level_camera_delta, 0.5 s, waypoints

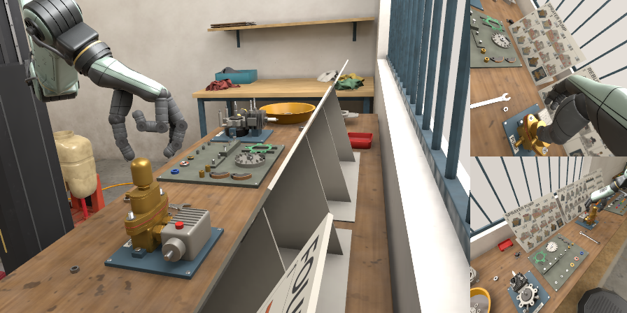R -168 193 642, 2 98 -20, 99 1 17, 52, tips 19 21 149, 31 94 150, 8 91 150, -13 49 80. Base. Camera 363, -2 32 95, 100 7 0

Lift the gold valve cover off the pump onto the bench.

R495493455522488504494t500502500i500494500m500497500r500500500 B500500500
